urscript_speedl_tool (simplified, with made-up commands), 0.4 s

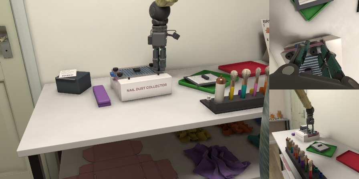R 100 277 991, 0 100 0, -22 0 -98, 37. Base. Camera 387, -2 37 93, 100 4 0

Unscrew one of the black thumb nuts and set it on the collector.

speedl(in_tool([-0.004, 0.001, 0.001, 0.00, 0.00, 0.07]), a=5)
rq_move(170)
set_base([0.000, 0.000, 0.000])
